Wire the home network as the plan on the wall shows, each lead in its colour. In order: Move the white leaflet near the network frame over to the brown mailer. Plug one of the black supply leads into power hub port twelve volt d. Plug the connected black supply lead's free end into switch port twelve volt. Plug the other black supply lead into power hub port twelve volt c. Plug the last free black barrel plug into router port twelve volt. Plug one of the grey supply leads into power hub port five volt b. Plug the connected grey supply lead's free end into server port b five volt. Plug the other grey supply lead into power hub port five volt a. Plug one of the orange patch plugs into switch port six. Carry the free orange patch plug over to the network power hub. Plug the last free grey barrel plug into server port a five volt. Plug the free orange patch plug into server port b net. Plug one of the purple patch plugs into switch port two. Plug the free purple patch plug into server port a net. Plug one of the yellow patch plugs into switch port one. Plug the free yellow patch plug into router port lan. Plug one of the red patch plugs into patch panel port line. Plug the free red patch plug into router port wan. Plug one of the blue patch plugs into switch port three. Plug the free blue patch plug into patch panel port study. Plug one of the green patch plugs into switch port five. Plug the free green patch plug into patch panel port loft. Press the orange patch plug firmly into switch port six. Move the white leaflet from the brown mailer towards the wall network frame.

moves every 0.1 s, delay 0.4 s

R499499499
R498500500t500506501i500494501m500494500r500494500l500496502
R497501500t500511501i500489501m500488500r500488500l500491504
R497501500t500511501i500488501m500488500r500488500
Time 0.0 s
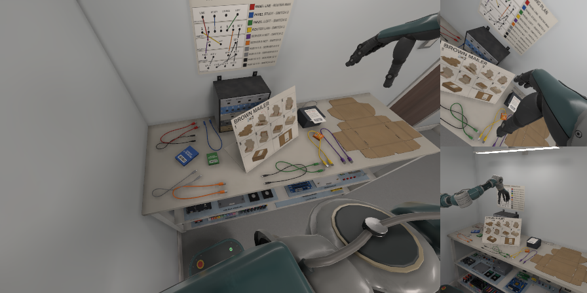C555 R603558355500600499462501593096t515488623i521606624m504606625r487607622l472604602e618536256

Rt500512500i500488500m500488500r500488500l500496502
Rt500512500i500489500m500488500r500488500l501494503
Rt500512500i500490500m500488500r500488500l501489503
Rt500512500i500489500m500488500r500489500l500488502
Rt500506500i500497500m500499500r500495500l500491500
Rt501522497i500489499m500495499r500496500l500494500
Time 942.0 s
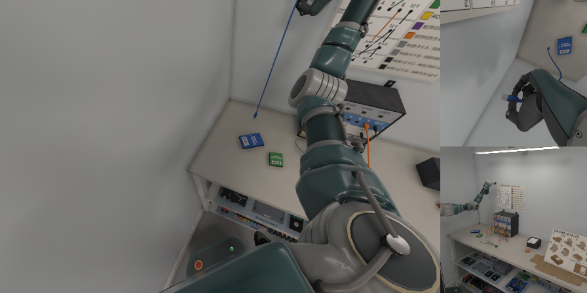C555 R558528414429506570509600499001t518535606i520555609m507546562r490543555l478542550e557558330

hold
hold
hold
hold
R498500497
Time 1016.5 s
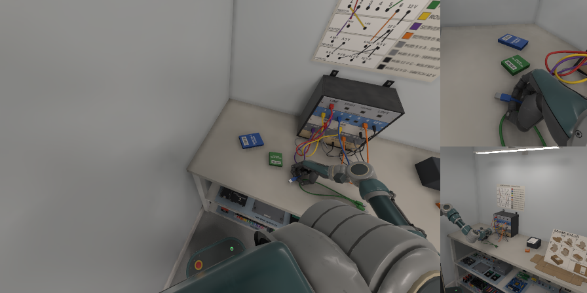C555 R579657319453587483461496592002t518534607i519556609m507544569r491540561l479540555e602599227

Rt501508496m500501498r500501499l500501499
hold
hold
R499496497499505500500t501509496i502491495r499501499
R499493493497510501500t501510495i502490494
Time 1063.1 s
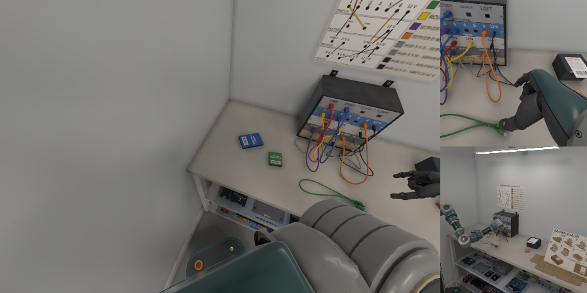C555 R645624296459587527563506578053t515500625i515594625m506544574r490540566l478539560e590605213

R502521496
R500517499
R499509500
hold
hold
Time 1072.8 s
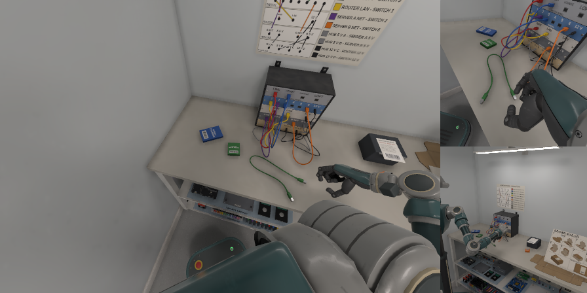C555 R589633301457589485467500595014t517526607i517566608m506544574r490540566l479539560e591603211

R487504503499480501500
R488504503499481501500
R488505502499481500500
R488505501499481500500
R488505502498481500500
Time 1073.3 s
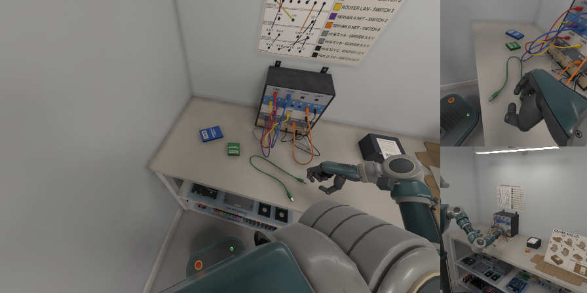C555 R584635302464589471437500578010t517529606i518565607m506543575r490541566l479539560e598601220

R488505502498481500500
R488505502498481500500
R487506502499481501500e512488526
R487506502499481501500e515481527
R488507501498481500500e512483528
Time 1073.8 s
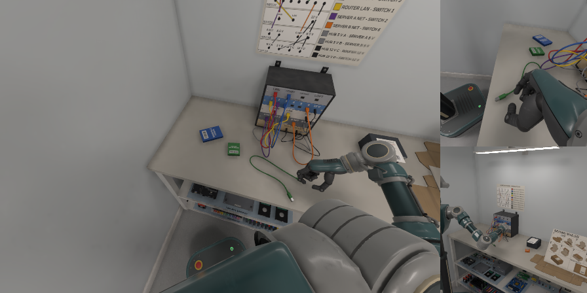C555 R579638302476588458415501552011t517529606i517565607m506543574r490541566l478539560e603599232

R488507501498481500500e507489529
R487507501499481500500e507487531
R487506501499481500500e508482532
R487506501498481501500e505485533
R488507501498481501500
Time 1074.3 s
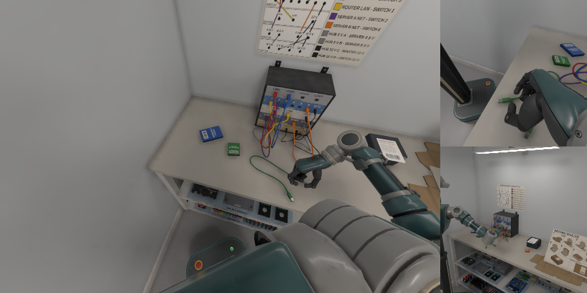C555 R573641302491586450402501520011t517529606i517565607m506543574r490541566l478539560e609593245

R489508500499483500500
R491509499499487500500
R494510499499492500500
R497511499500497500500
R499507499
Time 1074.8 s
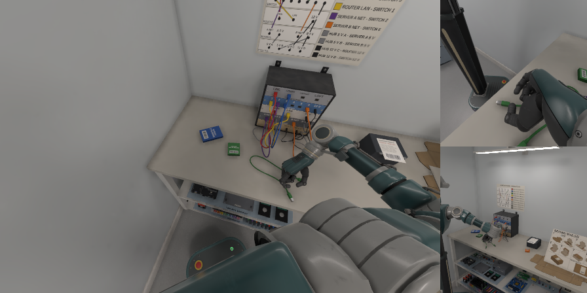C555 R568645303508584447401500486011t517529606i517565607m506543574r490541566l478539560e612586261

hold
hold
R499500499
hold
R502504495
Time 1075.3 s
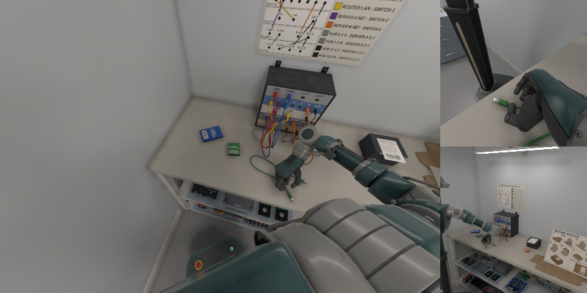C555 R566650303515584447404500473011t517529606i517565607m506543574r490541566l478539560e610588266

R505511487501501500500
R506515484
R504514488
R501512496
R500511499
R499508500
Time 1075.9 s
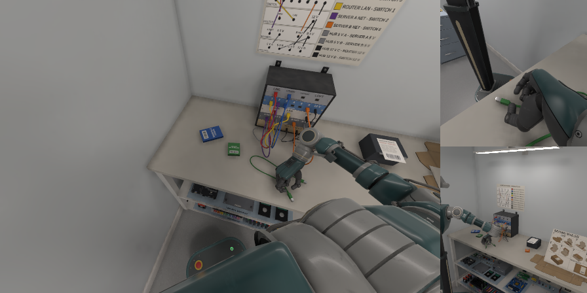C555 R567652301515584448404500474011t517529606i517565607m506543574r490541566l478539560e611588264

R499504499
Ri500500501
hold
hold
hold
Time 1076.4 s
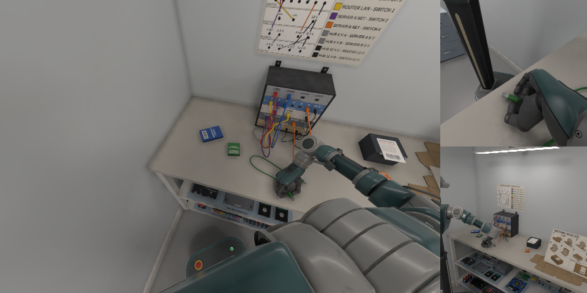C555 R568657298514584448403500474011t517529606i518565607m506543574r490540566l479539560e610590262

Rt500502501i500498501
Rt500505501i500496501
hold
Ri500496501
Rt499502500i500496501
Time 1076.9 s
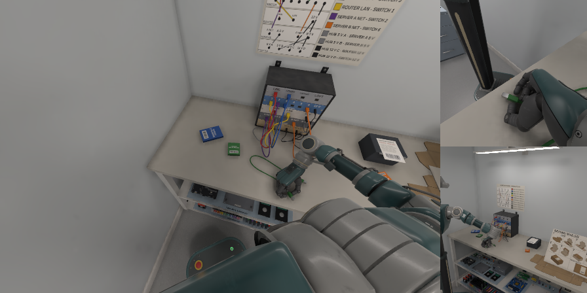C555 R568658299514585449403500474010t518529606i518565607m506543574r490540566l479539560e610590263

Ri500496501
Rt499502500i500495501
Rt499503500i500495500
Rt499501500i500498500
Rt500505497i501494497m500500499r500500499l500500499
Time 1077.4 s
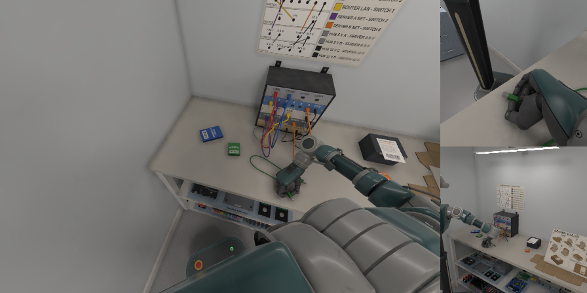C555 R568657299514585448403500474003t519534607i518560608m506543574r490540566l479539560e610590263

Rt501512493i503488493m500500497r500500497l501500497
Rt502518489i504483489m500500497
R501501499t501517490m500500497r500500497l501501497
R501497499m500500497r500500497
R501491499m500500497r500500497l500500498
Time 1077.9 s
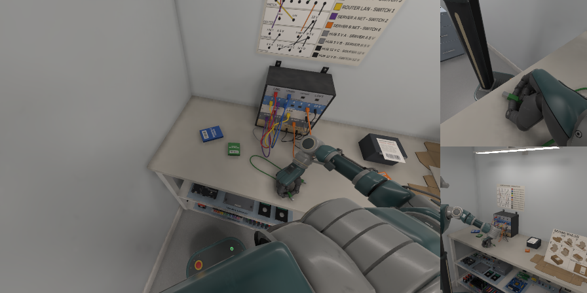C555 R568658299514585448403500474000t518536606i519557607m506543574r490540565l479539559e610590263

R499485499t501516491i503485491m500500497r500500497l500500498
R498483499t500511494i502489494m500500497r500500497l500500498
R497485499t500507496i502492496m500500497l500501498
R498489500m500500497r500501497l500501498
R499494500m500500497l500501498
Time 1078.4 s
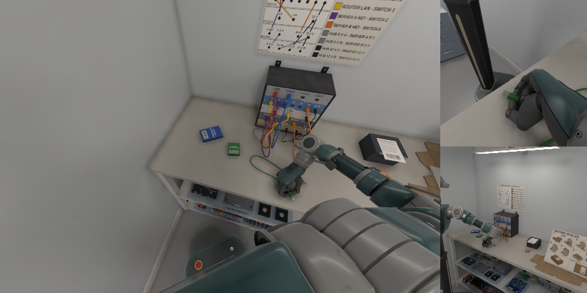C555 R568655298514584448403500474000t519536606i519556607m506543568r490540561l479540555e610589262

Rt500508496m500501498
Rr499501499l500501499
hold
hold
Rm500501500r500502500
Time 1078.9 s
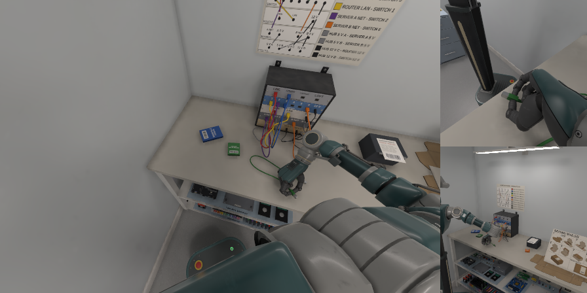C555 R568650298514584448403500474000t519536606i520556608m506544564r491541557l479541551e612587262

R499499499
R499499498
hold
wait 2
R497492501500506498500
R495483503500513495500
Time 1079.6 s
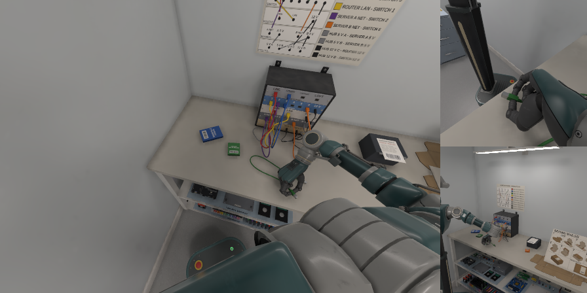C555 R568650298514584448403500474000t518536606i520556608m506545563r490543556l478542551e612587262

R493476505500517492500
R492473505500518491500e505491491
R491471506500518492500e504492491
R491471506500518492500
R490471506500518492500
R490470507500518491500
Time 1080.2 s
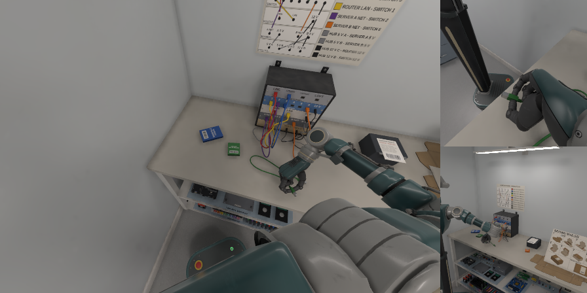C555 R566644299512583446401507488000t518536606i520556608m506545563r490543556l478542551e613585259

R489469507499519491500
R489469507499519492500
R489471507498518492500t502509496i500491495
R490473507496517492500t502508496i500492495
R491476507494517493500
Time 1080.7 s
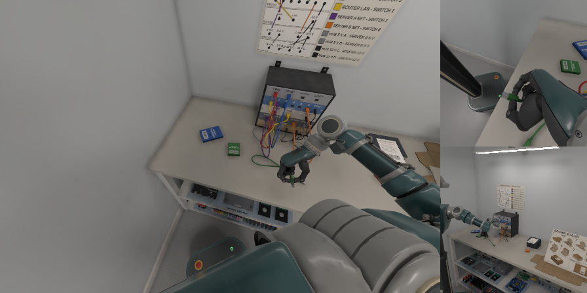C555 R561630303507582443404522520000t518536606i520556608m506545563r490543556l478542551e614583254

R492479506493517494500
R492480506492517494500e503488510
R492480506491518494500
R492480506491518494500
R492480506491517494500
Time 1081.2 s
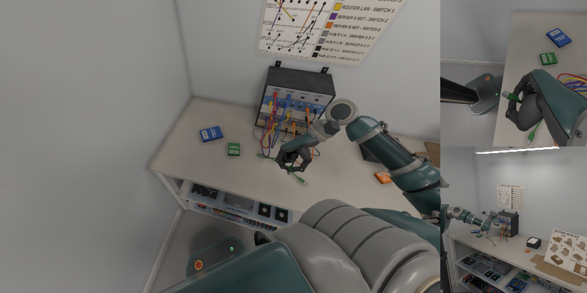C555 R556615307499578438419536546000t519536606i519556608m506545563r490543556l478542551e615580256

R492479506491517494500
R491478506491517494500
R491477506491517494500
R491477506492517494500
R491478505491517494500
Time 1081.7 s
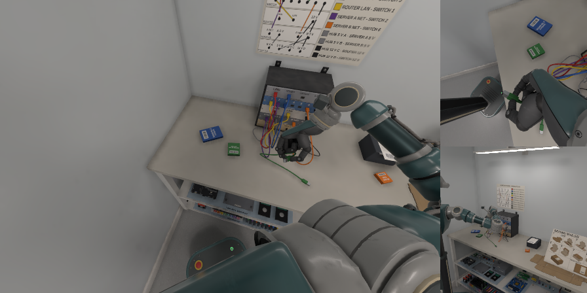C555 R552605310487569428441552561000t519536606i519556608m506545563r490543556l478542551e616574262

R491478505491517494500
R491478505491517494500
R491478505492517494500
R490475506492517495500
R489472507491517497500
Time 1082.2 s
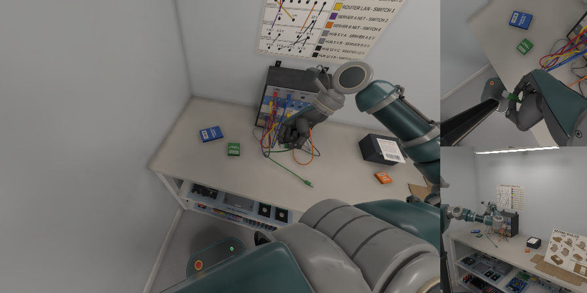C555 R548593313471559425467568566000t519536606i519556608m506545563r490543556l478542551e616568268

R486466508491518499500
R484461509491518501500
R482457510491518502500
R482457511491518503500
R483459510491518503500
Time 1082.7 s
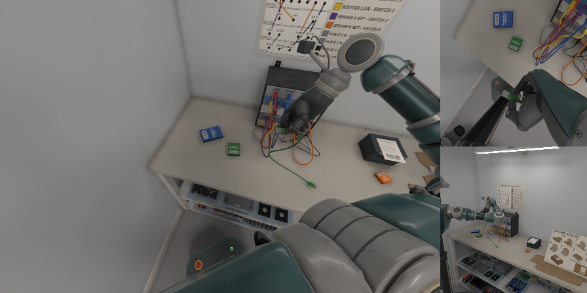C555 R542581317454551428493579560000t519536606i519556608m506545563r490543556l478542551e616562275

R484462509491518503500t500510495i502490494
R484464508492518502500t500511494i502489493
R484466508492518503500t501513493i503487492
R484467509494519503500t501515491i501485490
R484466510496519504500t501511494i499489493m500500499r500500499
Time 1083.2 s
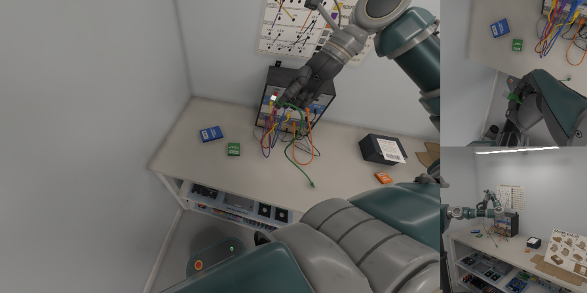C555 R533560323431539439508588547000t519536606i519556608m506545563r490543556l478542551e614552282

R484466511498519504500t501508496i500492495
R483468511498520504500i499492495
R484470511498520504500e495489506
R485473510498519504500e495491506
R487478508498516503500
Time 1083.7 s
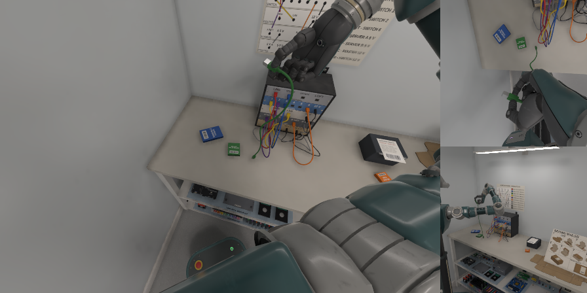C555 R525542329413529461517593532000t518536606i521556608m506545563r490543556l478542551e611544286

R490483505498512503500
R494490502499507502500t502509495i502490494m500500501
Rt502511494i502489493
Rt502513493i503487492
Rt501509496i500490494m500500499
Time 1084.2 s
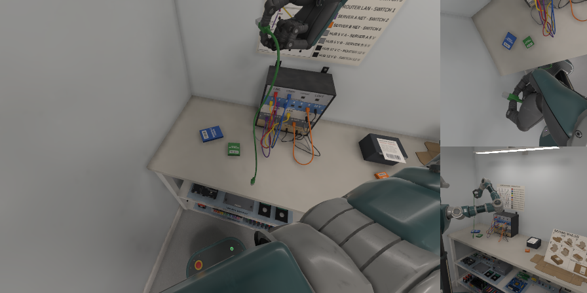C555 R517527337403522491520596522000t518536606i519556608m506545562r490543556l478542551e609537289

Rt501507497i499492495
hold
hold
R499500497
hold
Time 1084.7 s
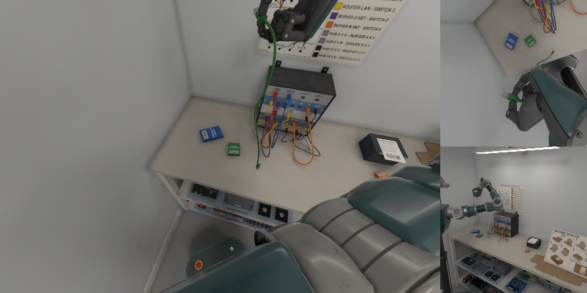C555 R516525338402521497519596520000t518536606i519556608m506545563r490543556l478542551e608536289

hold
hold
hold
hold
hold
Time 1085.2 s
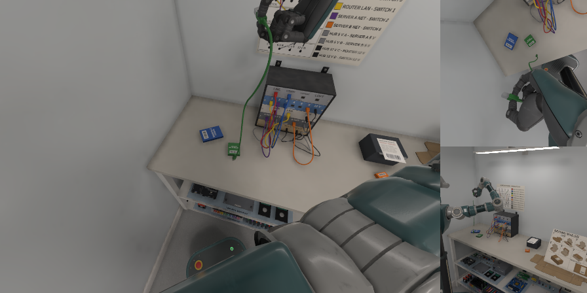C555 R516525338402521496519596520000t518536606i520556608m506545562r490543556l478542551e609536289

hold
hold
hold
hold
hold
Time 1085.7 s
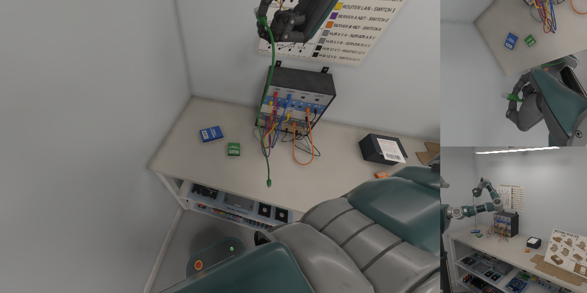C555 R516525338402521496519596520000t518536606i520556608m506545562r490543556l478542551e609536289

hold
hold
hold
Rt502508496m500500501
hold
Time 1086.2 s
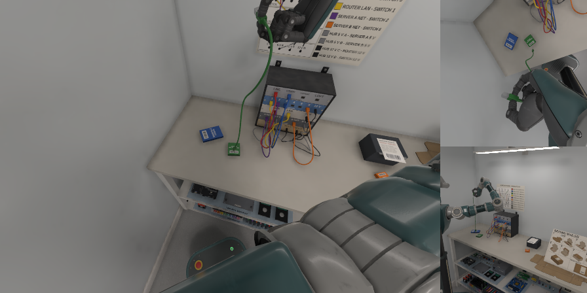C555 R516525338402521496519596520000t518536606i520556608m506545562r490543556l478542551e609536289

hold
hold
hold
hold
hold
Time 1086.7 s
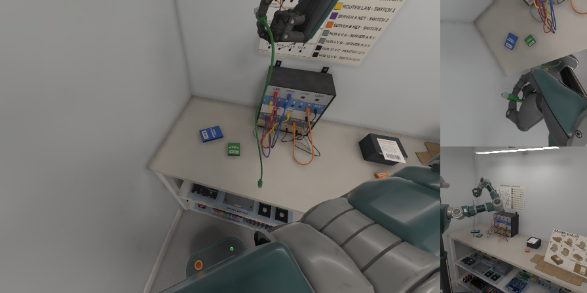C555 R516525338402521496519596520000t518536606i520556608m506545563r490543556l478542551e609536289

hold
hold
hold
hold
hold
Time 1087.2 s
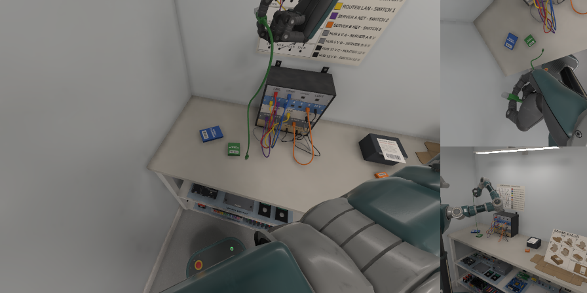C555 R516525338402521496519596520000t518536606i520556608m506545563r490543556l478542551e609536289

hold
hold
hold
hold
Rt503508497
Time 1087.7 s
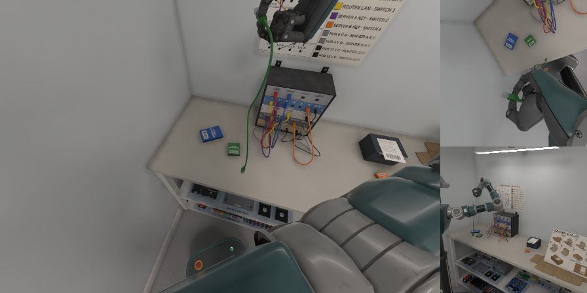C555 R516525338402521496519596520000t518536606i520556608m506545563r490543556l478542551e609536289

hold
hold
hold
hold
hold
